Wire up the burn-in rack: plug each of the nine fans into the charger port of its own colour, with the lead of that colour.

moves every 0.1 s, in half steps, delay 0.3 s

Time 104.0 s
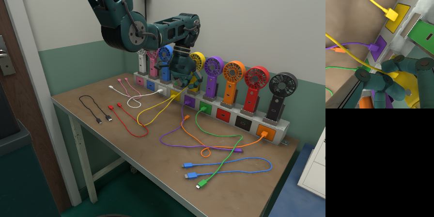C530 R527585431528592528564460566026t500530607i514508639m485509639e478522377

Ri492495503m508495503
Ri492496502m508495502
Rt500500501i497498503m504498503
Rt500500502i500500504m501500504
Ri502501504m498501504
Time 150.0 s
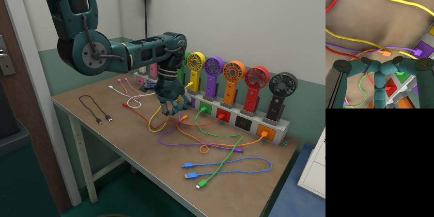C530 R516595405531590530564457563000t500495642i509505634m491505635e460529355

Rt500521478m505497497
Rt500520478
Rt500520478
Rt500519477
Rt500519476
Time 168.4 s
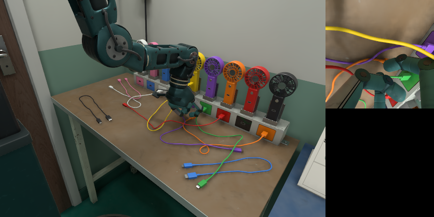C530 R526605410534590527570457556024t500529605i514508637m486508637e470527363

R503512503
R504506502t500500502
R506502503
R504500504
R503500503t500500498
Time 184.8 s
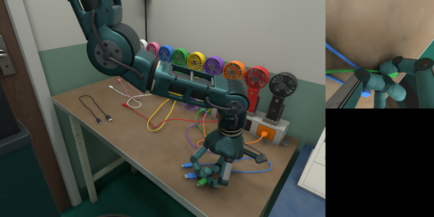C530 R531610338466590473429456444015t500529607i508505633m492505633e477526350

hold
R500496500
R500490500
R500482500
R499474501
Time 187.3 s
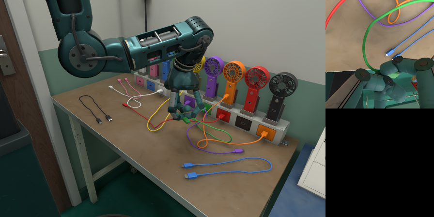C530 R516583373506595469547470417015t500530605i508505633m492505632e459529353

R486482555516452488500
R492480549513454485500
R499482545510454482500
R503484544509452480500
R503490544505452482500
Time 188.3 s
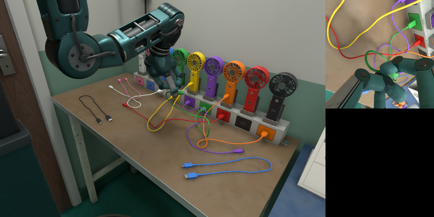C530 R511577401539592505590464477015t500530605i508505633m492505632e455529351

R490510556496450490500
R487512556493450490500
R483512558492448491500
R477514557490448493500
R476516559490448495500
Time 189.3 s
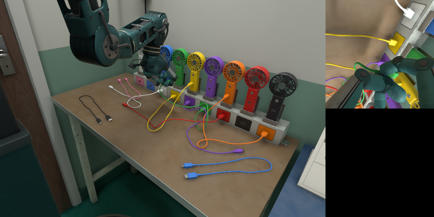C530 R504583431535589530566453559015t500530605i508505633m492505632e463528365

R515508516497498503500
R510504510499500501500
hold
R501500501
hold
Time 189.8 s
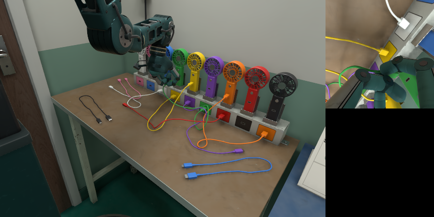C530 R507587439530591528562459567015t500529605i508505633m492505632e469524377

hold
R506496503
R511492506499500501500
R513490507500500503500
R511490509500500503500
R508494509
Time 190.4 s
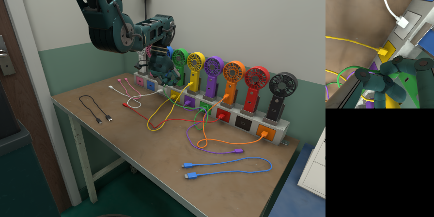C530 R508587440530591528562460567015t500530605i508505633m492505632e470524378

R508498509
R507500507
R506498506
R504500504
R503500503
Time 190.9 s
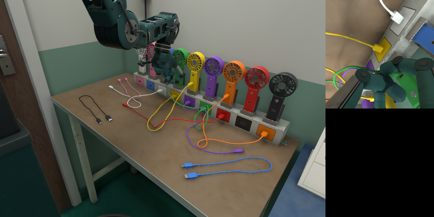C530 R511585443528592527563461567015t500529605i508505633m492505632e473522381

R504498504
R506496506
R510494510
R514494515
R517494517
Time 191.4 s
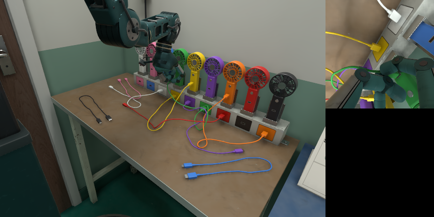C530 R512585443528592527563461567015t500530605i508505633m492505632e474521382

R519496520t500500502
Rt500499500
hold
R507498507
R500498500
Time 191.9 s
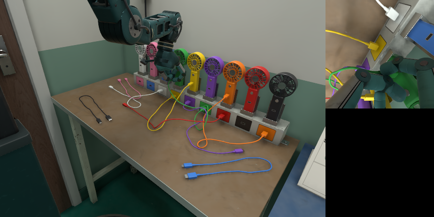C530 R513585444527592526563462568016t500529606i509505632m492505631e475520385

R499498499t500501500
R499500499
hold
hold
Rt500500502i511506504m489506504
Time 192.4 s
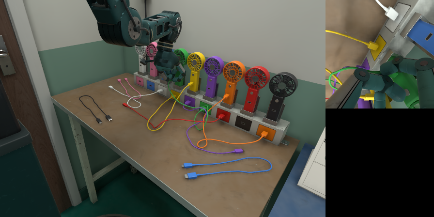C530 R513585444528592527563461567015t500529605i509505632m492505632e474521383

Ri515509510m485509510
Rt500500499
Ri510506507m493504507
Ri497498504m504498504
Ri492495503m508495503
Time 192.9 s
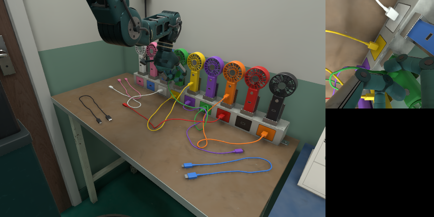C530 R513585444528592527563461567030t500529607i518510638m483510638e474521383

Rt500500501m508495502
Ri494496503m505497503
Rt500500502i498499504m501500504
Ri500500504m499501504
Ri503502504m497502504
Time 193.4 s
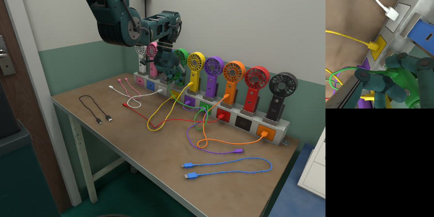C530 R513585444528592527563461567026t500530605i516509645m486508644e474521383

Ri504502504m496502504
R499496499t500489514i488493489m512493489
R497482497503500497500t500467528i490494486m509495486
R494468494507500493500t500458528i497498487m503498487
R488458484513502488500t500463518i503502491m496502492
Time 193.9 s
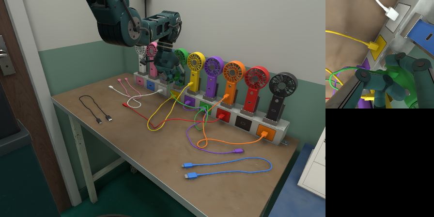C530 R513585444528592527563461567030t500529607i518510651m483510651e474521383

R478458468517502483500t500473509m496503494
R476464443519504482500t500490503i502501498m498501498
R484470422517508483500t500499501i501501501m499500501
R508488410510512490500t500503500
R534504408503516497500i500500501
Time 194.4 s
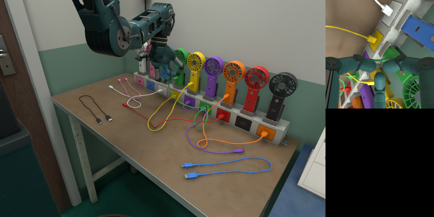C530 R510576440537586536559449562015t500482636i513507635m487508635e469525375

R549516412497518503500
R553522414496520504500
R555522415494520506500
R553522414494520506500
R555520415496518507500
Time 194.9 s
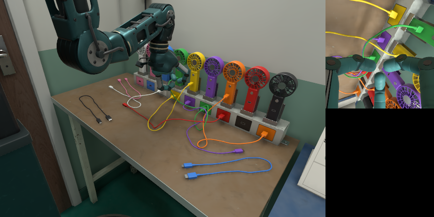C530 R516575417545582535564443552015t500484637i513508636m487508636e460529356

R553520414497518506500
R555520415497520506500
R555522415494520506500
R556520417496520507500
R555522415496520507500
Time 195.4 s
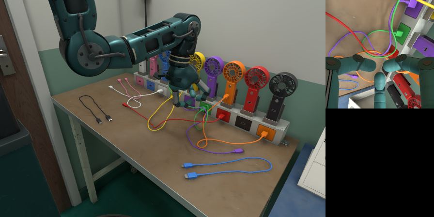C530 R530581394545586525575449542014t500484637i513508636m487508636e460529354

R553526417497518506500
R550532422497518506500
R538534439498514504500
R525534460497510503500
R515528478
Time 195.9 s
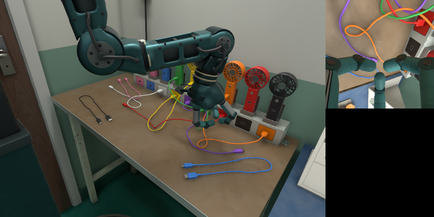C530 R544587372543589515584454529014t500484637i513508636m487508636e469528355

R509520486499504501500
hold
hold
R500500500
hold
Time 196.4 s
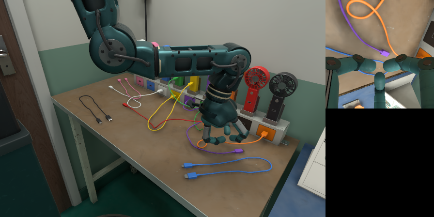C530 R550594363542590511587457524014t500484637i513508636m487508636e476527354

Rt500503507
Rt500510507
Rt500516498
Rt500523484
Rt500523482
Rt500521481
Rt500518482
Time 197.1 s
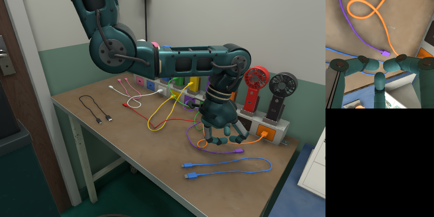C530 R550594363542590511587457524009t500493642i513508636m487508636e476527354

Rt500515482
hold
Rt500505493
hold
hold
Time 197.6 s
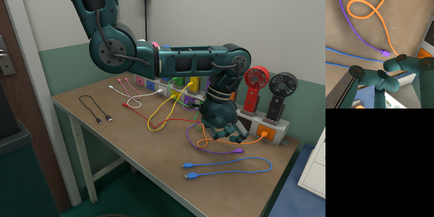C530 R550594363542590511587457524020t500524614i513508637m486508637e476527354

R504506502
R508516503
R511526506t500500498
R514534506
R514540506
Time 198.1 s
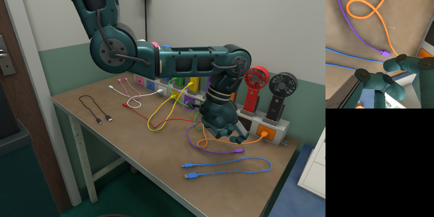C530 R550595364542590511587457524024t500529607i513508637m486508636e476527354

R515542505500502500500
R513538505
R510528505t500500501
R504522502
R503516500t500500502
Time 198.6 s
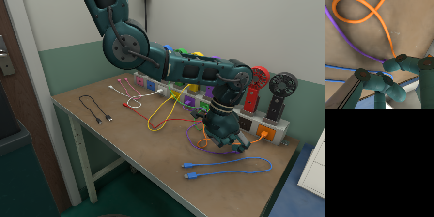C530 R554606365542590511587457523024t500529605i513508637m486508636e484524355

R503512500t500500501
R507506502
R508502500t500500498
R507500502
hold
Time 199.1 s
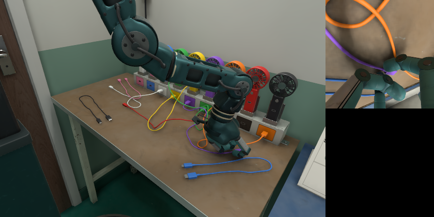C530 R555610365542590511587457523024t500529607i513508637m486508636e486523356

R501500501
hold
Rt500500501
hold
Rt500500502i492495502m508495502
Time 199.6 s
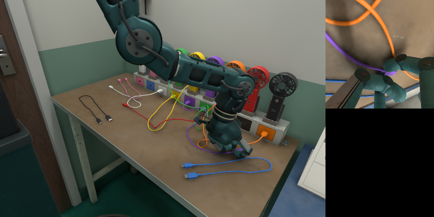C530 R557610366542590511587457523024t500529605i513508637m486508636e488523356

Ri490494498m510494498
Ri491495500m513492488
R497504500500500500500t500500498i489494495m512493487
Ri486492487
Rm511494489
hold
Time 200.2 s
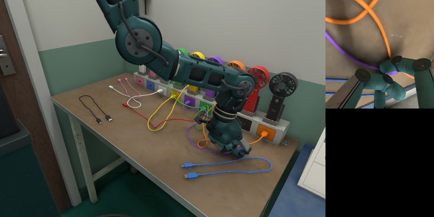C530 R557610366542590511587456523015t500529607i508505637m492505636e488523356

Ri487493489
Rt500500501
hold
Rt500500502
hold
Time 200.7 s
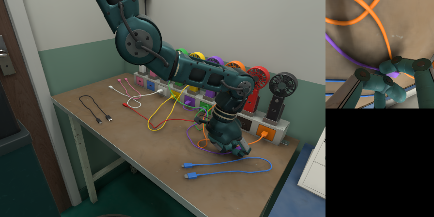C530 R557610366542590511587456523015t500529605i508504636m492505635e488523356

hold
R499496499
R499492499
R500484500
R494476500500498500500
R483462497500496500500
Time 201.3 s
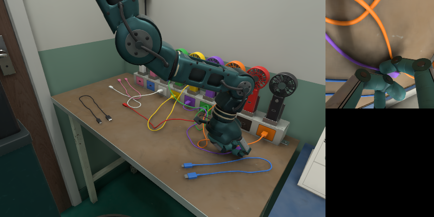C530 R557610366542590511587457523015t500529607i508504636m492505635e488523356

R469452494501494499500
R442454489501488499500
R417460488501482499500
R407466503501476499500
R410468524503472497500
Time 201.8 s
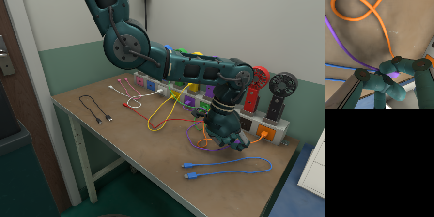C530 R552601365542590513586456526015t500530607i508504636m492505635e476527354

R424468550503470497500
R439466569503468497500
R457468582503468497500
R469470590503472500500
R490474595503476500500
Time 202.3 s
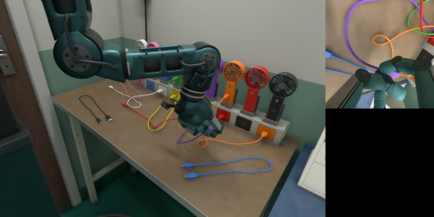C530 R532592369540589523578454542015t500529607i508504636m492505635e458529352

R510480598503478500500
R527488598501482501500
R534494594498486504500
R536500579496490507500
R534506559494494508500
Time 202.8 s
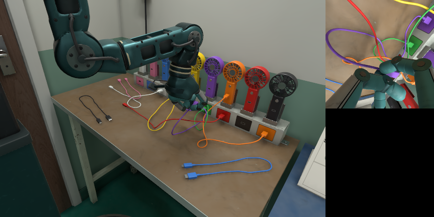C530 R525585392534588533565453559015t500530607i508504636m492505635e459529353

R526508539493498507500
R519508526493498507500
R514506515
R510504510497500503500
R504502504
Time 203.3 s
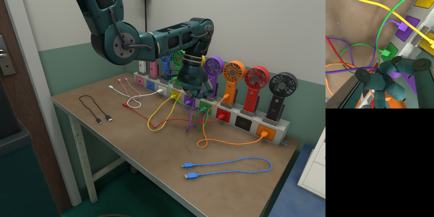C530 R533586411527591531563459566015t500529607i508504636m492505635e475526366

hold
hold
hold
hold
hold
hold
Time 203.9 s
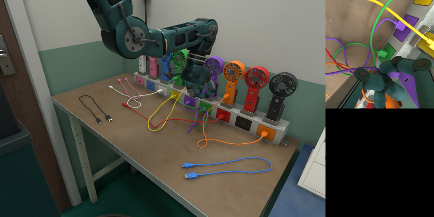C530 R535587413525593529564462567015t500530607i508504636m492505635e479524369

hold
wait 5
R506498503501502501500
R511496506503506500500
R515496507503508500500
R513496507503508500500
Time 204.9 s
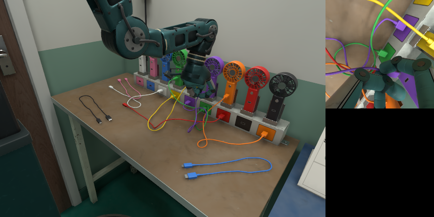C530 R535587413525593529564462567015t500530607i508504636m492505635e479524369

R511496509
R508498509
R507500507
R504500504
R504500504
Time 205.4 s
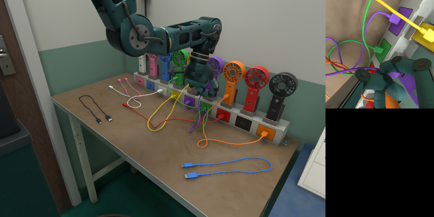C530 R539586416526592530567461563015t500530607i508504636m492505635e482523371

R504500504
R506496506
R507494507
R510490510
R514488515
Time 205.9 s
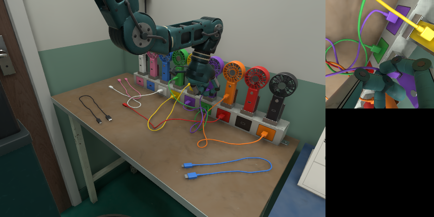C530 R540586416526592529567461563015t500530607i507504636m492505635e483522372

R518490519
R519494520t500500498
R517496517
R515496516t500500499
R508498509
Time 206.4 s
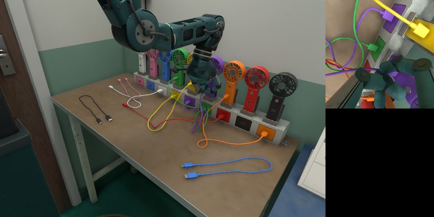C530 R541584418525592529568462563015t500530607i508504636m492505635e485521373

R501502501t500500501
R500502500t500500501
R500502500
hold
hold
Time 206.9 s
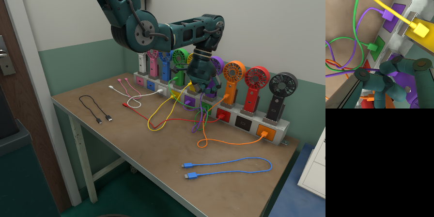C530 R541584418526592530567461563015t500530606i508504635m492505635e485521373

Rt500499498i511507504m489507504
Ri516509509m484509509
Rt500500499i516509509m484509509
Ri517510508m490506507
Rt500500501i501501505m502499504
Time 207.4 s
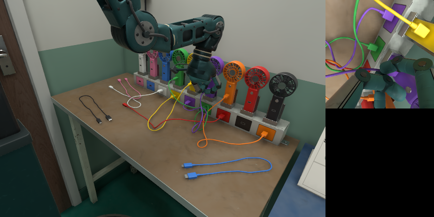C530 R541584418526592530567461563018t500529605i510506636m489506635e485521373

Rt500500502i493496503m508496503
Ri492495503
Ri493496502m505497502
Ri498499503m501499503
Ri500500504m499500504
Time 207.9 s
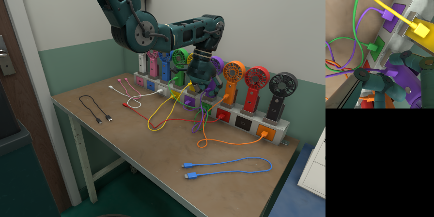C530 R541584418526592530567461563034t500529606i521512647m481511646e485521373

Rm498501504
Rm498501503
R499496499t500490511i513508499m486508500
R497482497504500496500t500463527i512507489m487508490
R493468493510502490500t500456528i508505484m492505485
R479460484516502485500i502501486m499501487
